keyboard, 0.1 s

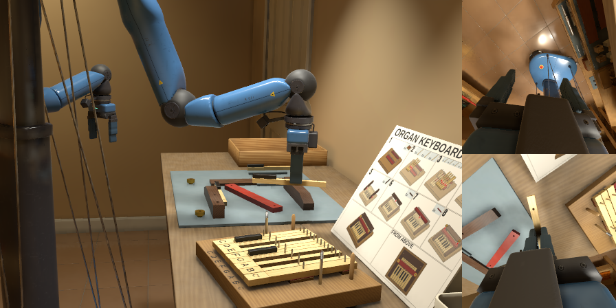R 165 318 1203, 0 100 1, -16 1 -99, 11. L -457 344 1818, 0 100 0, 82 0 -58, 94. Base. Camera 1300, 0 21 98, 100 -2 0

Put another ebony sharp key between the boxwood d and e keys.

R> a4 s27 q5 x11
